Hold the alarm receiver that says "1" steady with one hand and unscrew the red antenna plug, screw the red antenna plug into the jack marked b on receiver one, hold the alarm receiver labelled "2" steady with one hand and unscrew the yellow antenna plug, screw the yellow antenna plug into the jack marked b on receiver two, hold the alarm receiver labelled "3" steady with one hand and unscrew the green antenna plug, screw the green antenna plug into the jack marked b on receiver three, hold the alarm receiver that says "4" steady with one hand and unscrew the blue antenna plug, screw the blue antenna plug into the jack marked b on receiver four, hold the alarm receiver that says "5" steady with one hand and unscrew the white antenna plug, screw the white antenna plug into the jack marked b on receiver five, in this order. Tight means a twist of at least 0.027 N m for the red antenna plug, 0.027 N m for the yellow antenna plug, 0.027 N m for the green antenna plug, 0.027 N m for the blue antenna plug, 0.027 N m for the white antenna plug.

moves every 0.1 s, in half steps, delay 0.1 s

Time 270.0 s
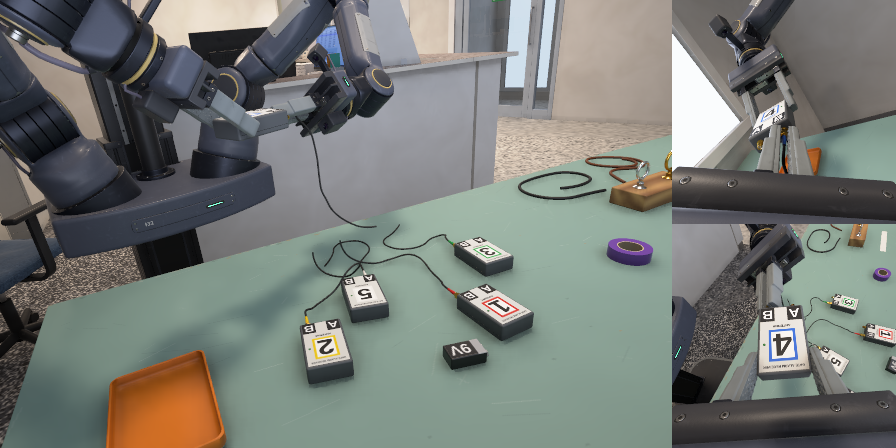C523 R467522386550566557575500434054e374457391 L475522401434501425450575544007e506470504

L496498502442500434500
L496498502458500452500
L496498502470502466500
L498498502476502472500
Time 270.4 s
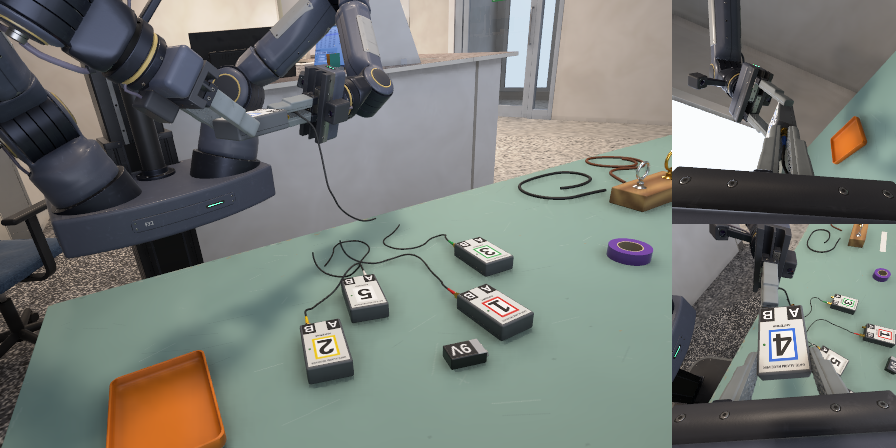C523 R467522386550566556575499434054e374457391 L475522401434500425484598515008e508472506

L498498502486500484500
L498498502494500494500
hold
hold
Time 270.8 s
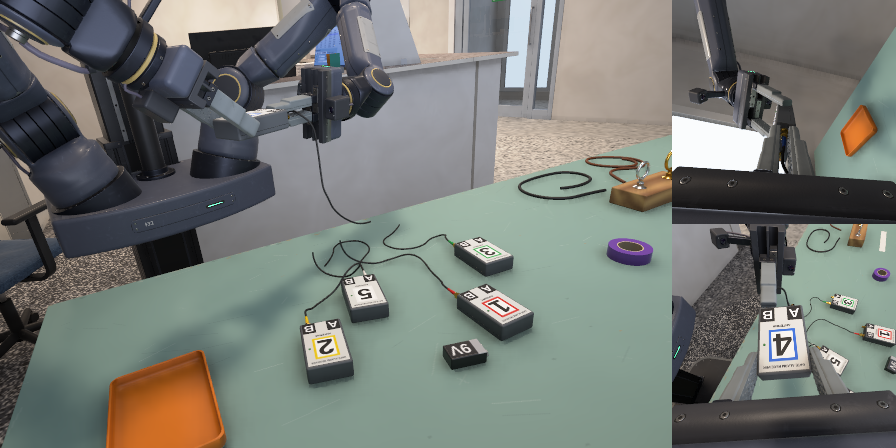C523 R467522386550566556575499434054e374457392 L475522401434500425491599508008e508473507

L498498502500500500514
hold
hold
hold
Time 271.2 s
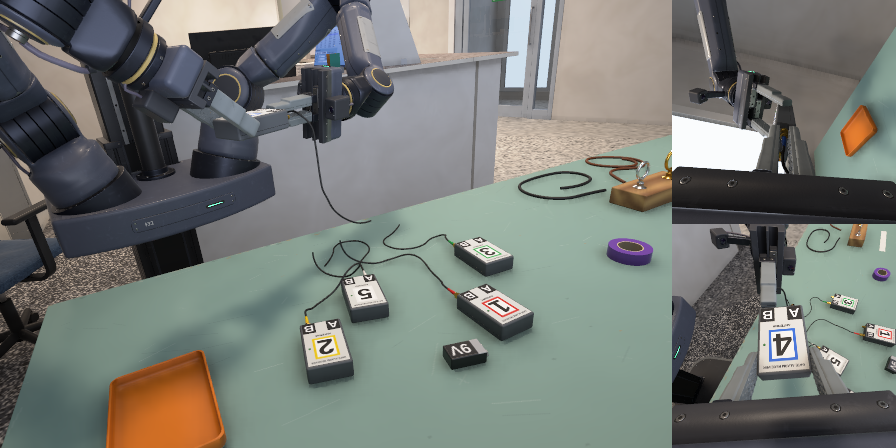C523 R467522386550566556575500434054e374457391 L475522401434500425490599509022e508473507

hold
hold
L498498502508500508500
L502498506532498534500
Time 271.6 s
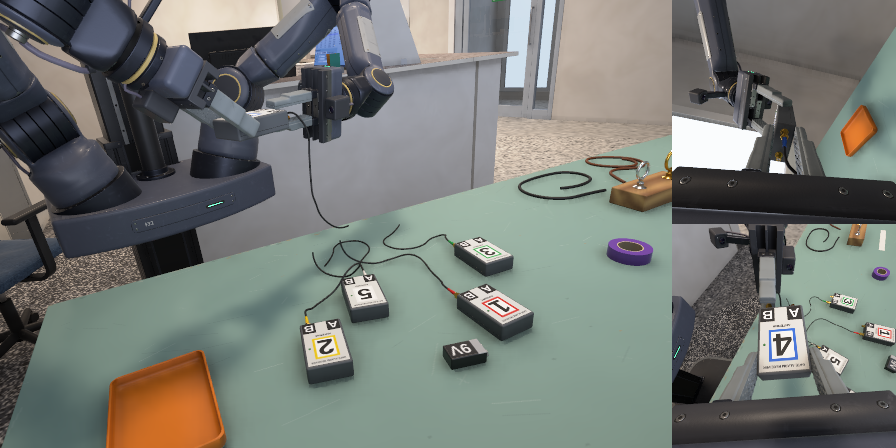C523 R467522386550566556575500434054e374457392 L475522401434500425488599511022e508473507

L506498510554496560540
L506500510566494570540
L502500506570492568540
L498498502574490566540
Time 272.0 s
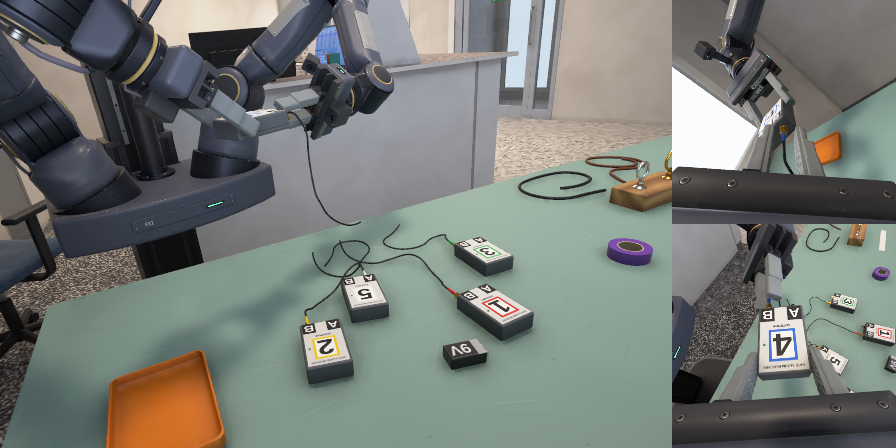C523 R467522386550566556575500434054e374457392 L476522403436505423446569548022e504467506

L498498500576490564540
L504498496582490562538
L508498492578492548500
L510500490556496518500
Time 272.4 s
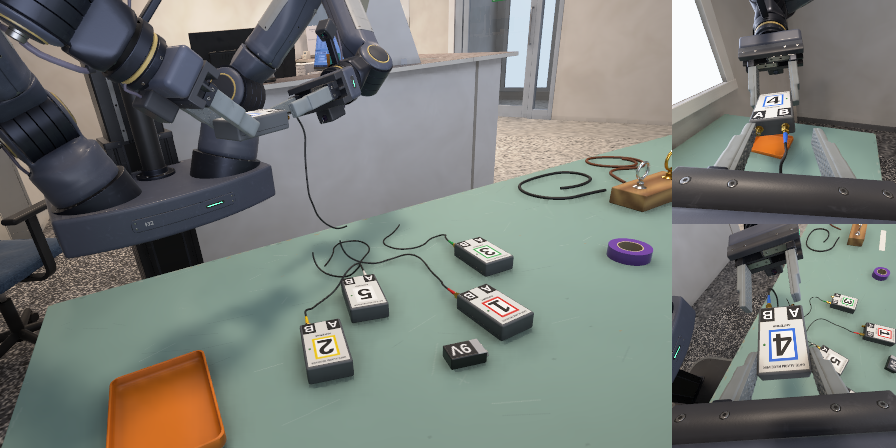C523 R467522386550566556575500434054e374457392 L477522402436521426426507566063e496459503

L508500488538498490500
L498500484530498476500
L486496480530500472500
L478496472530500472500
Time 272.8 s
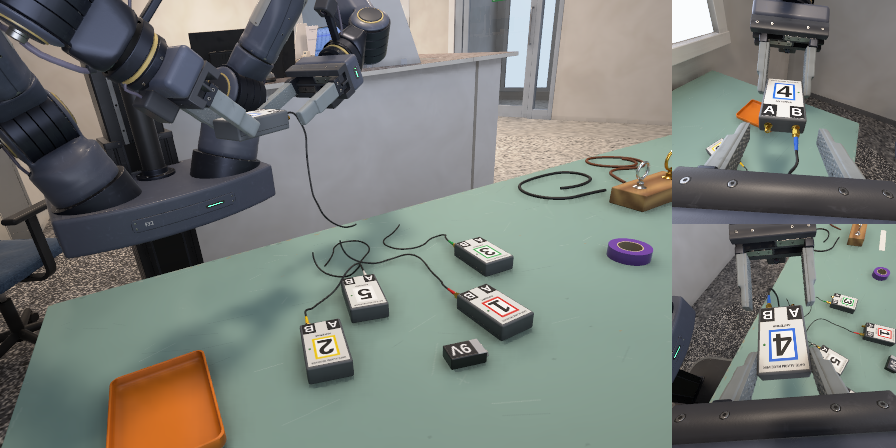C523 R467522386550566556575500434054e374457392 L477522399441547434425500566074e488453500

L472498468528498474500
L470498468524498478500
L472498472518500484500
L480500480510500490500
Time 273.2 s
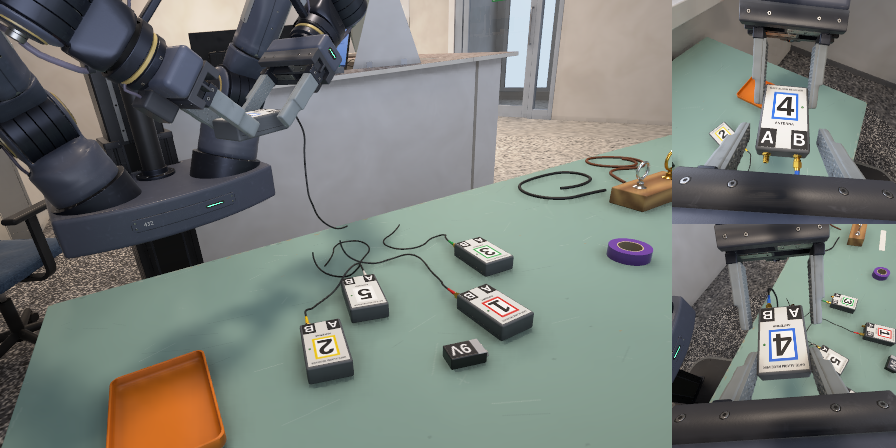C523 R467522386550566556575500434054e374457392 L472522392450566444425500566074e483450494

L486500488506500494460
L492498496502500498460
L496498500500500500460
hold
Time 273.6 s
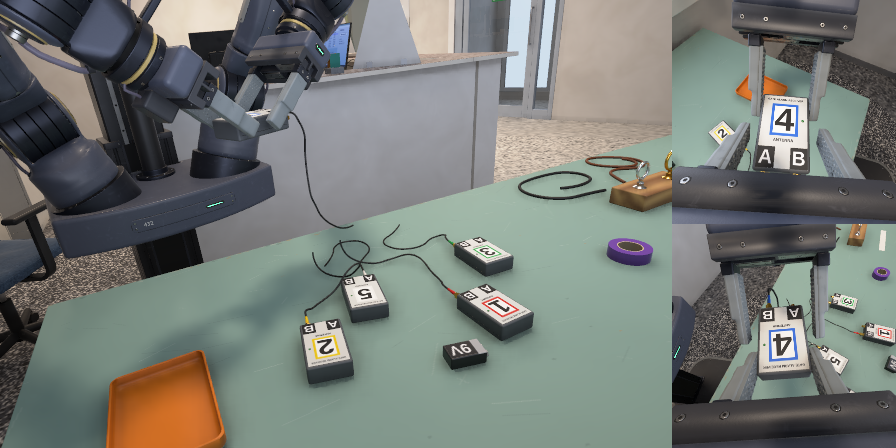C523 R467522386550566556575500434054e374457392 L470522390452569445425500566070e482449492

L498500502500500500460
L498498502500500500460
L498498502500500500490
L498498502500500500490
L498498502500500500490
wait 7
R498498502500502500520
hold
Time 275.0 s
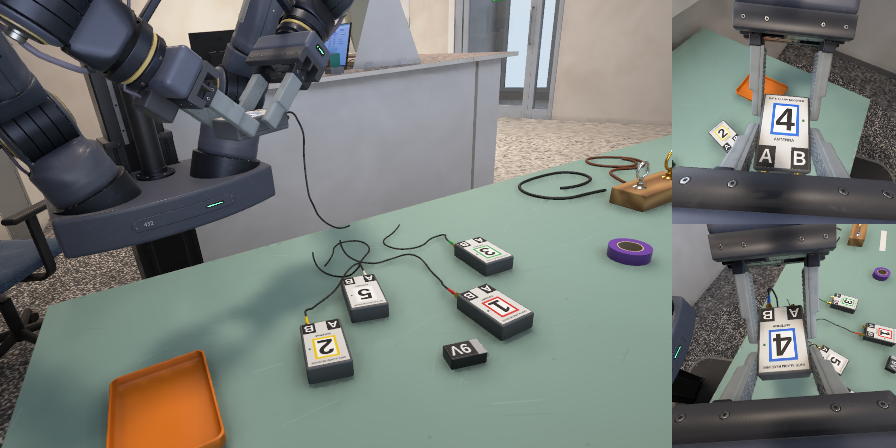C523 R467522386550566556575500434054e374457392 L470522390452569445425500566054e482449492

hold
hold
hold
hold
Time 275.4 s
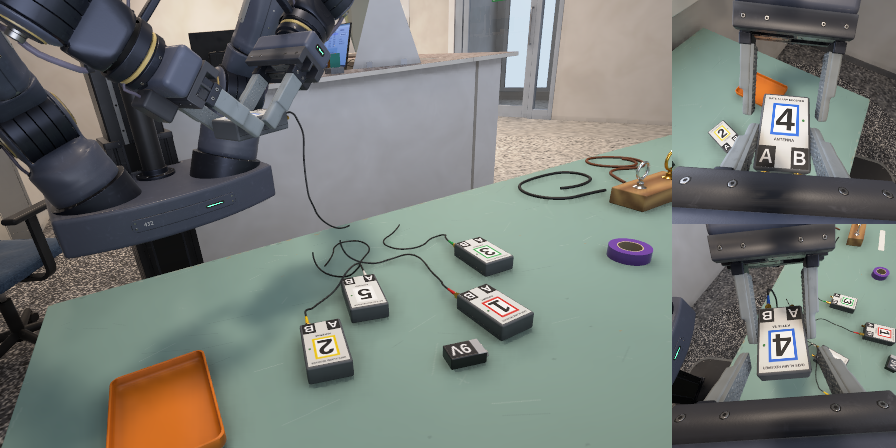C523 R467522386550566556575500433074e374457392 L470522390452569445425500566054e482449492

R496494496
R484480484
R474468474
R472464472
R476470478 L498502502500496500500
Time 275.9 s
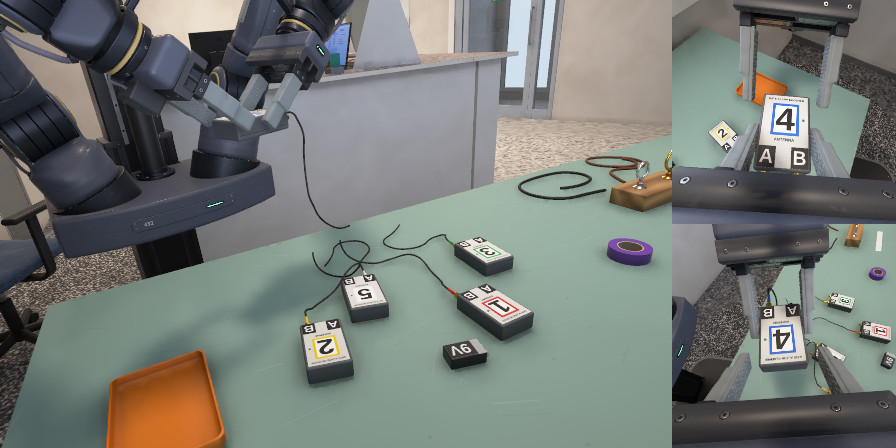C523 R463518382550566556575500433074e371456392 L470522390452569445425500566054e482449492

R486484488 L500514506500484500500
L502528510500470500500
R500498502 L502540512500456500500
L504550516500446500500
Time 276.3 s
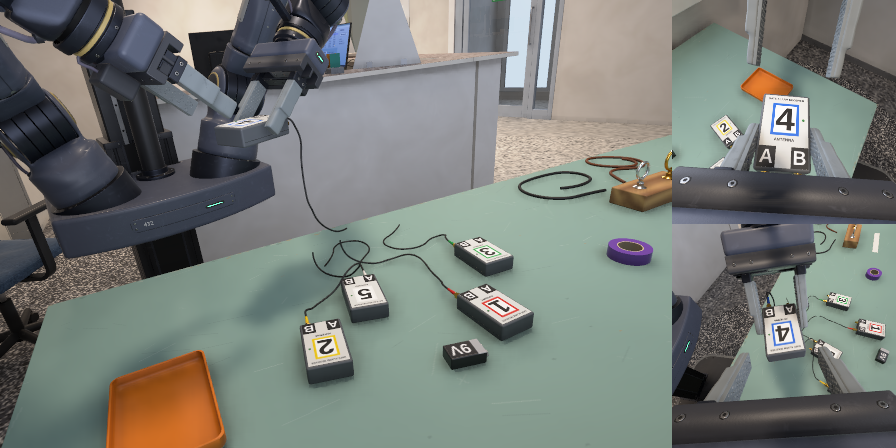C523 R461515379550566556575500433074e371456392 L471526391461569439416500554054e479448495

L504554518500440500500
L502564516500436498500
L498576510500434498500
L490588500500436500500e512520422
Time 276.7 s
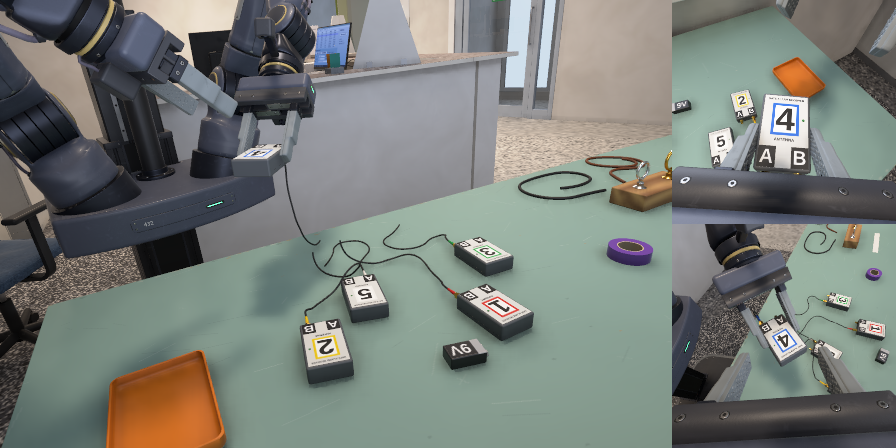C523 R461515380550566556575500433074e371456392 L471539394491569428401500512054e477447493

L482596486500446500500
L472600474500456498500
L468596468500466498500
L466584466500476500500
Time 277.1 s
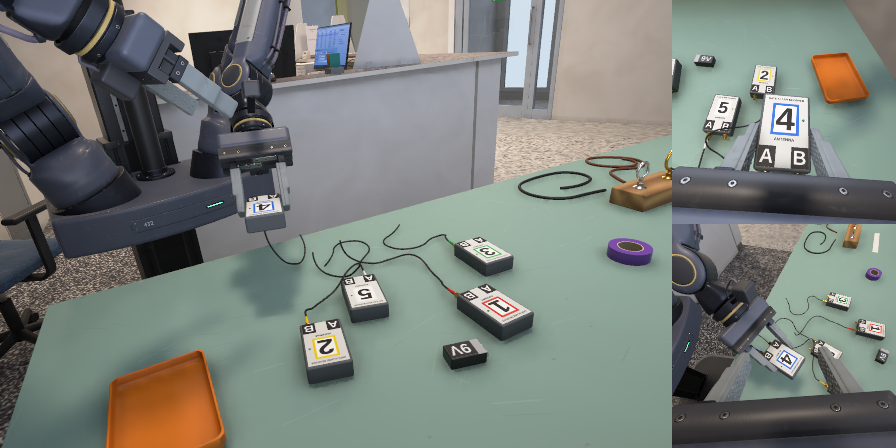C523 R461515379550566556575500433074e371456392 L467560390518569430403500475054e481458467

L472576470500482500500
L476568476500486500500
L484560484498490500500
L488554490498494500500
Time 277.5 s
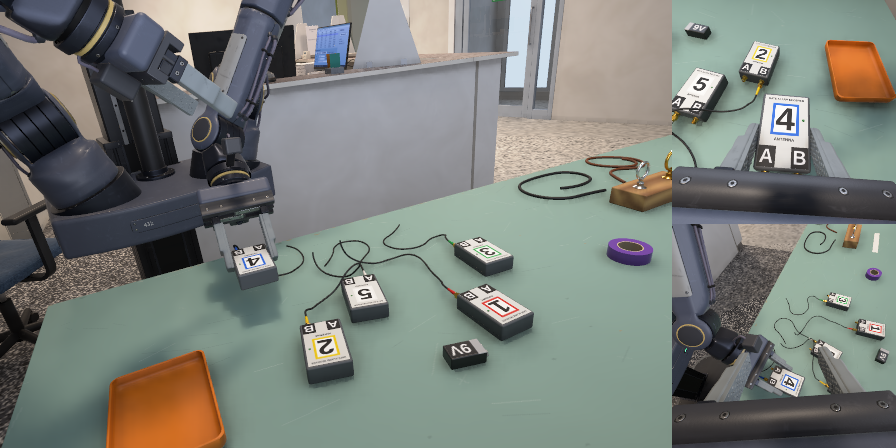C523 R461515379550566556575500433074e371456392 L462576384527569433407500463054e480471449

L494544494500496500500e494540462
L496536498
L496526498
L498518502
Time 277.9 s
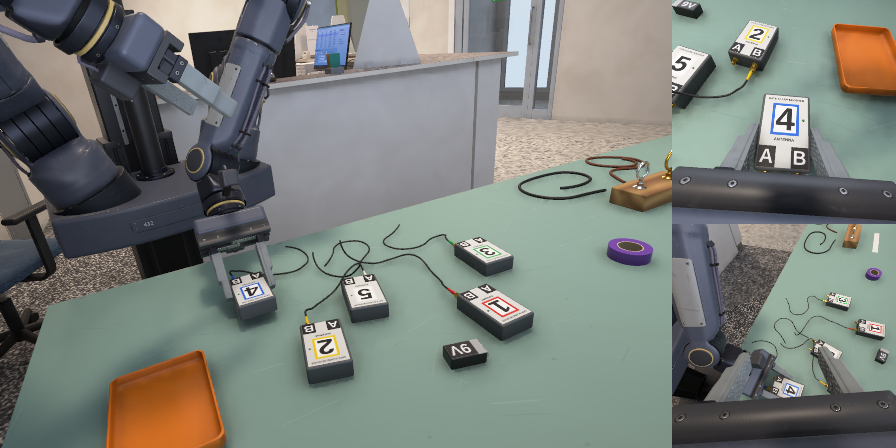C523 R461515379550566556575500433074e371456392 L460585382529569434408500460054e479479442

L498508502
L500500502
hold
hold
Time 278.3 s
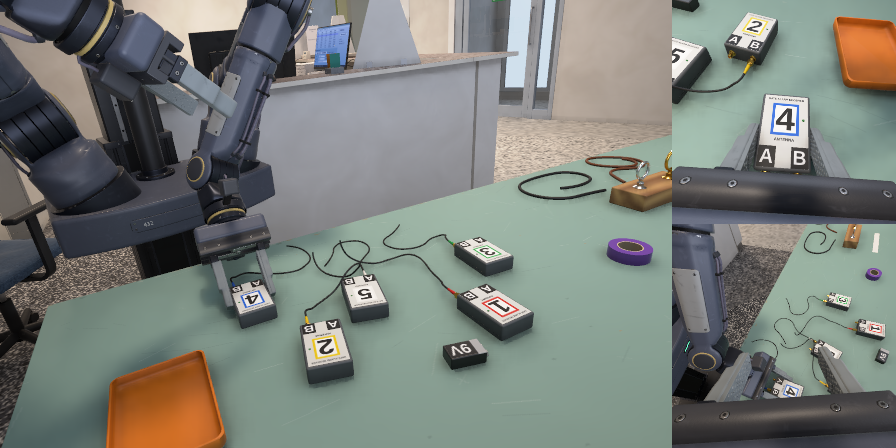C523 R461515379550566556575500433074e371456392 L460587382529569433408500460054e479480442

hold
hold
L502500502
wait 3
L500500502500498500520
hold
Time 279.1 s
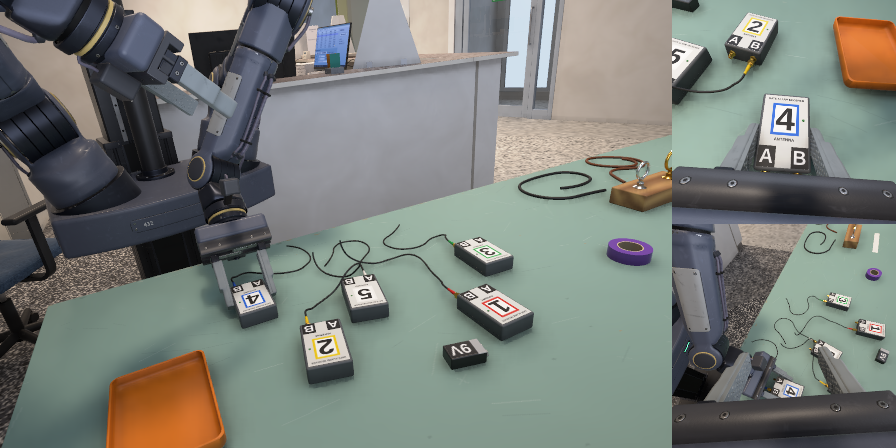C523 R461515379550566556575500433074e371456392 L461587382529569433408500460054e479480442

hold
hold
hold
hold
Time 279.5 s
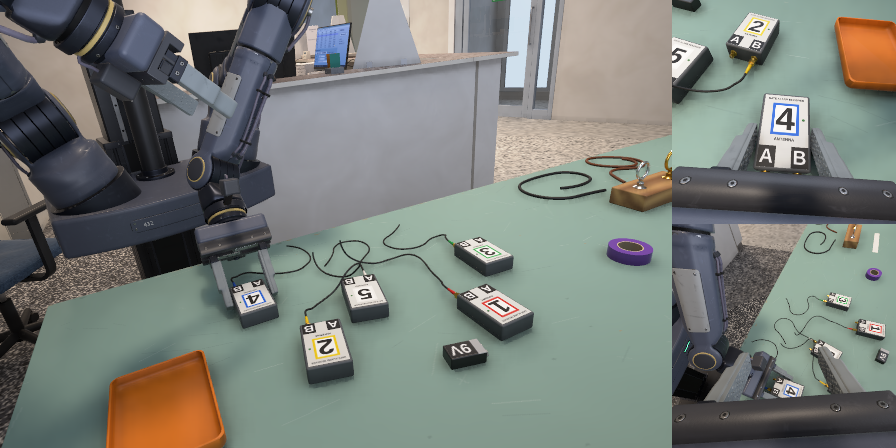C523 R461515379550566556575500433074e371456392 L461587382530569434409500460072e479480442

hold
hold
L496468510
L496438520500502500500
L510412528504504502500
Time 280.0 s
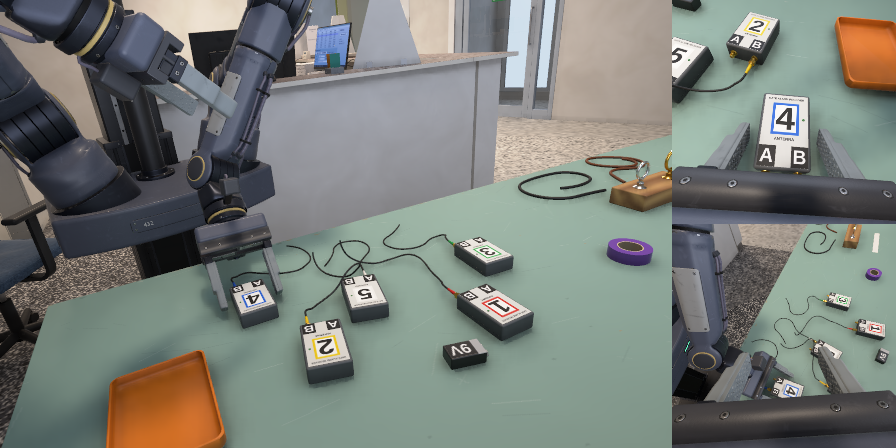C523 R461515379550566556575500433074e371456392 L460583383529569434408500460074e479474445

L536408528510508504500
L574434518510514504500
L608466508506520504500
L618494501502520502500
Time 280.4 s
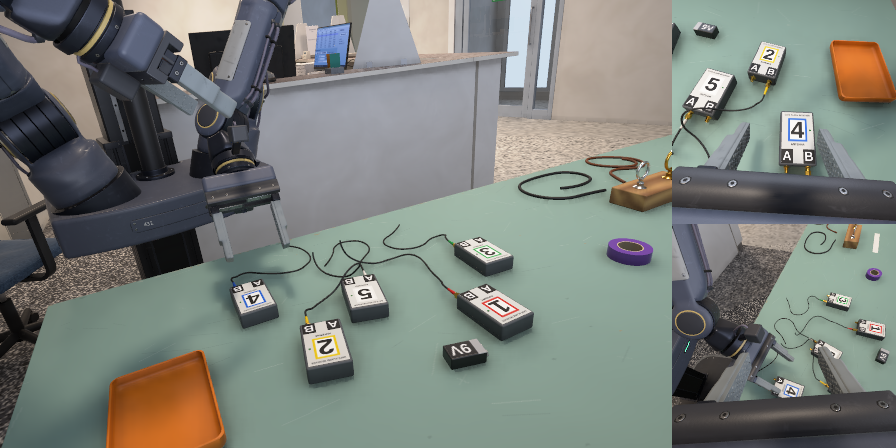C523 R461515380550566556575500433074e371456392 L471567388523573436406500467074e484460466

L612504502500518500500
L590514502496516498500
L578522502492514498500
L564526502488512498500
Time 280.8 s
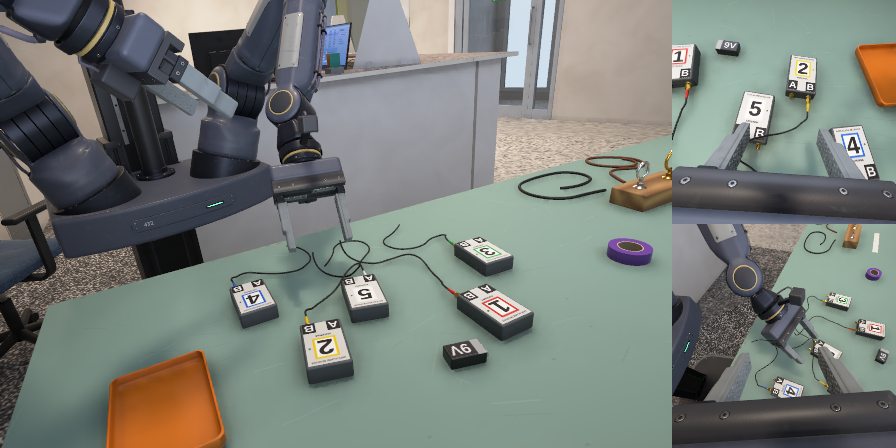C523 R461515380550566556575500433074e371456392 L493569388514572432402500480074e498467476

L546522500486508498500
L526512500490504498500
hold
hold
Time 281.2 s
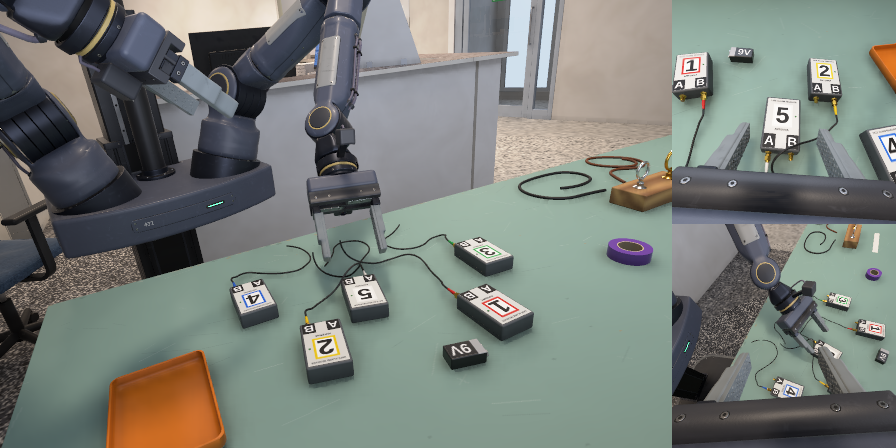C523 R461515380550566556575500433074e371456392 L502573387511567427401500485074e507476482

L498498502
L500502500
L502518492
L504534482
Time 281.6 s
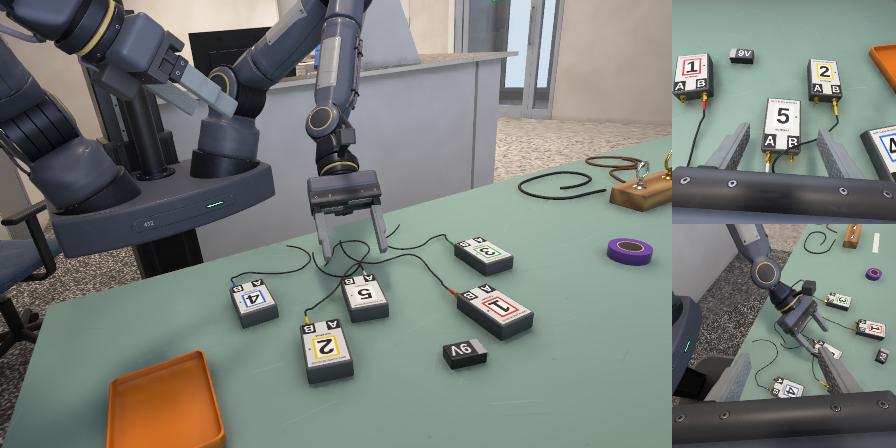C523 R461515380550566556575500433074e371456392 L502574387511567427401500485074e508477481

L504542478
L502540480
L500534484498500500500
L500528486
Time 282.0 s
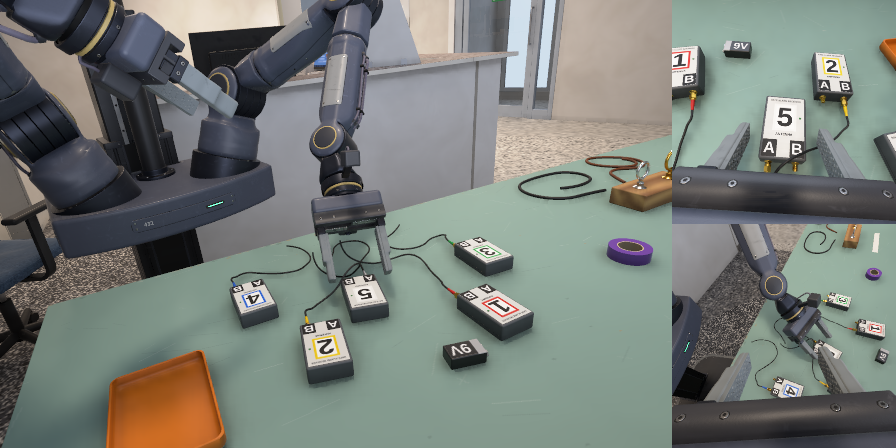C523 R461515380550566556575500433074e371456392 L502583383511567427401500485074e511486476

L502520490
L500514494
L500506498
hold
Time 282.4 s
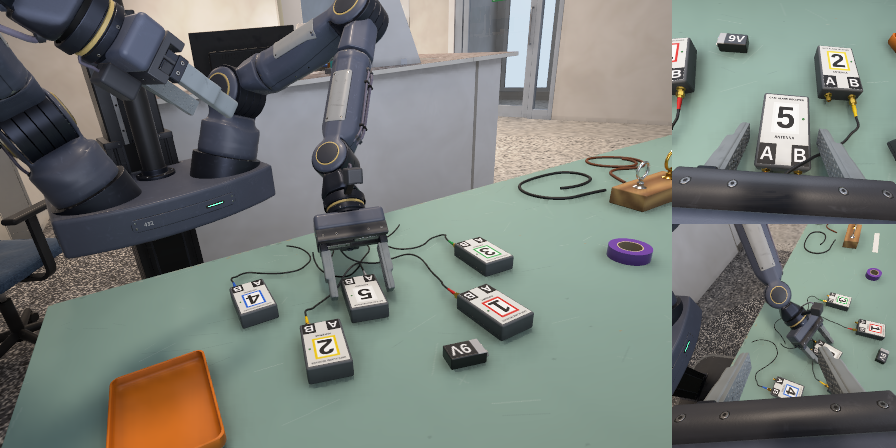C523 R461515380550566556575500433074e371456392 L503587380511567426401500485074e512490475

hold
L498498500500500500460
L498498500500500500460
L498498502500500500460
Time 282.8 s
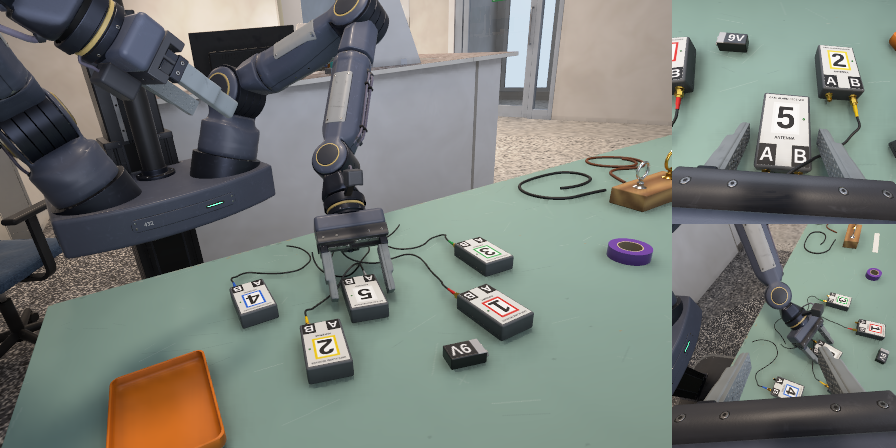C523 R461515380550566556575500433074e371456392 L503587380511567426401500485074e512490474

L498500502500500500460
L500498502500500500460
L500498502500500500490
L500498500500500500490
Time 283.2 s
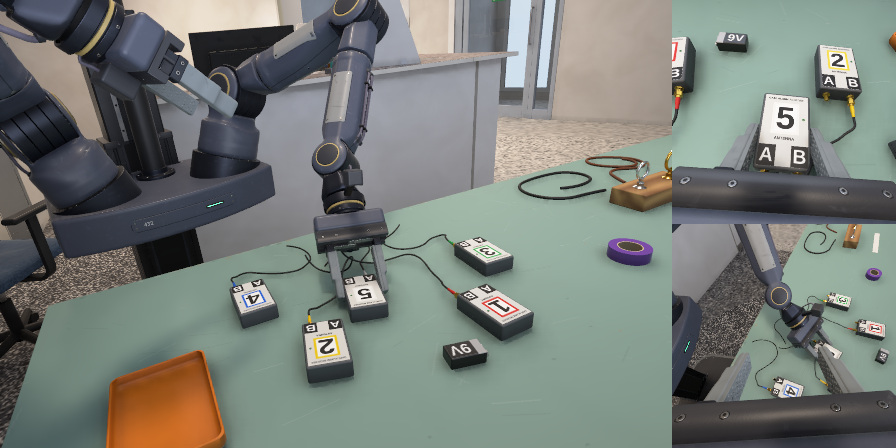C523 R461515380550566556575500433074e371456392 L503587380511567426401500485055e512490475

L498498500500500500490
hold
hold
hold
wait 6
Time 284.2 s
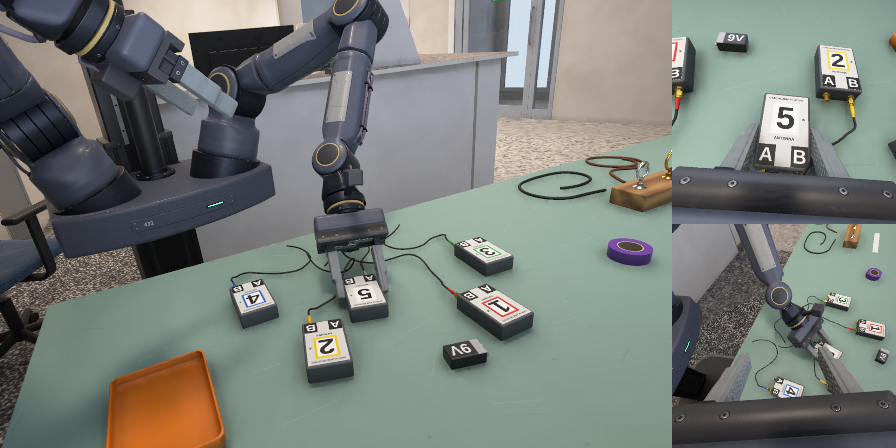C523 R461515380550566556575500433074e371456392 L503587380511567426401500485054e512490474

L494474502500502500500
L492446502502506500500
L488416504510508500500
L482396506518512500500
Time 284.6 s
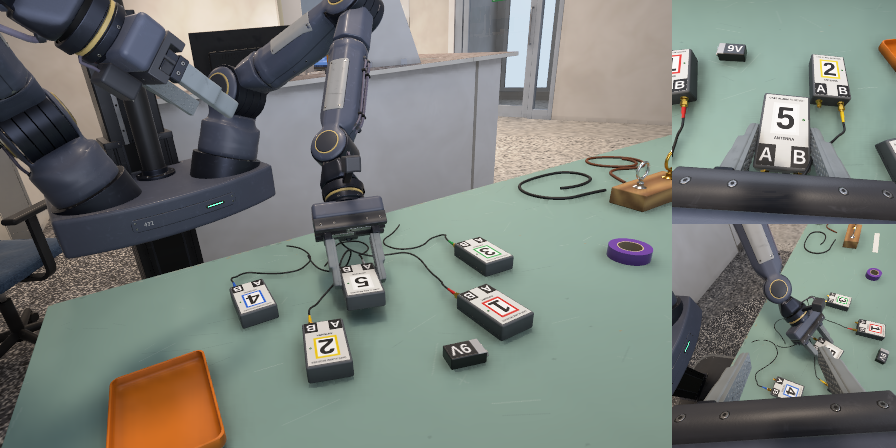C523 R461515380550566556575500433074e371456392 L502577381508569428401500488054e506479475

L470378506520520500500
L460368508518530500500e376382509
L444370514514542500500
L434378522510552500500
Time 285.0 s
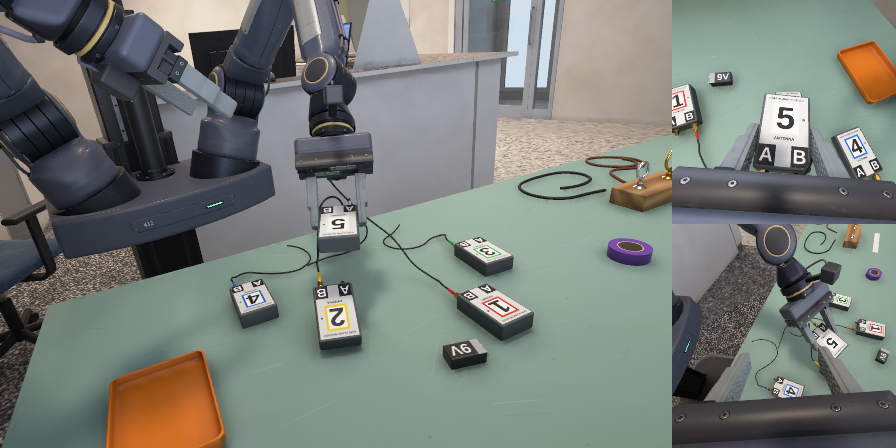C523 R461515379550566556575500433074e371456392 L493551382494577437400500510054e483454477

L428394524502556500500
L426406524496556502500
L434418522490552506500
L442428520486546508500
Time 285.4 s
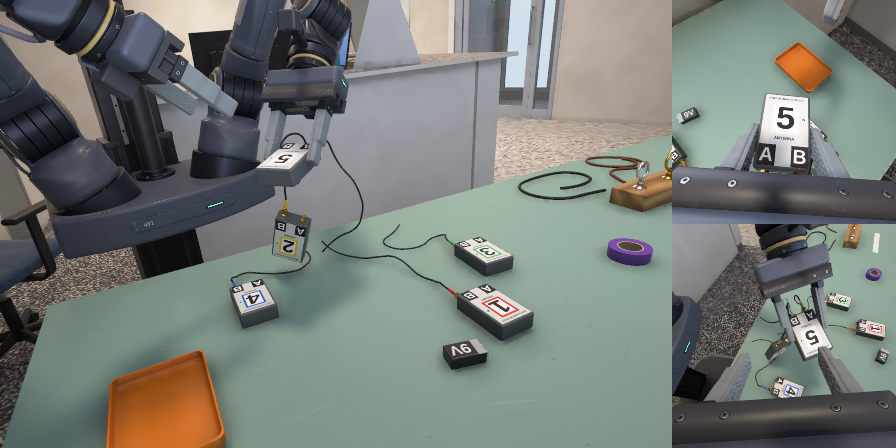C523 R461515380550566556575500433074e371456392 L478531387469576443412500547054e480449488

L452442516484538512500
L464454512484530514500
L478474508488518510500
hold
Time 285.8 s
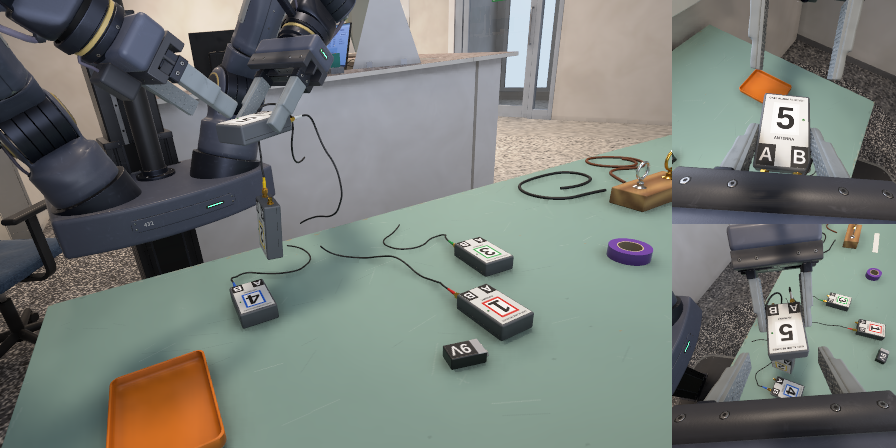C523 R461515380550566556575500433074e371456392 L471522390452567444424499565054e482450492

hold
L498498502
hold
hold
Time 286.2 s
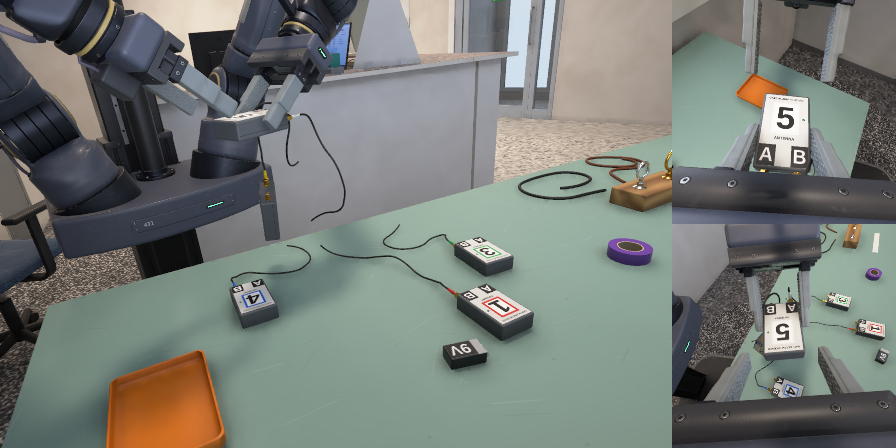C523 R461515380550566556575500433074e371456392 L470522390451567444424499565054e482450492

R506508510
R516522522
R520530528
R518526524
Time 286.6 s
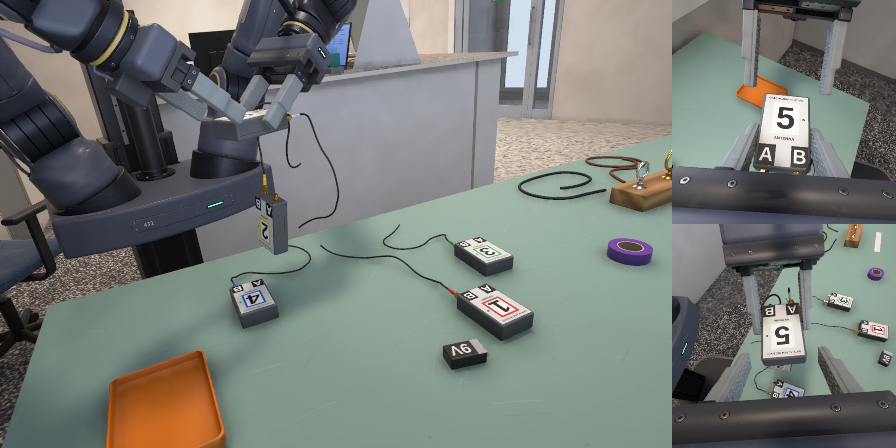C523 R464519383550566556575500433074e372456392 L471522390451567444424500565054e482450492

R514520520
R510514516
R506508510
hold
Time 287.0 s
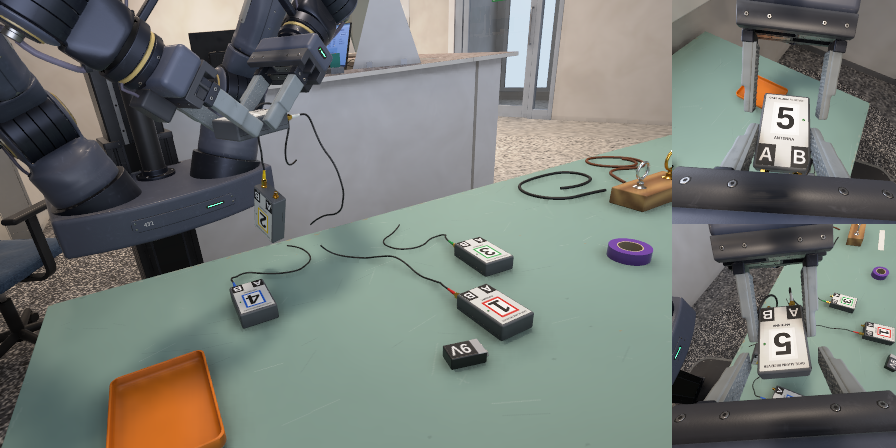C523 R467522386550566556575500433074e374457392 L470522390451567444424499565054e482450492

hold
R498498502498500500460
R498498502498500500460
R498498502500500500460
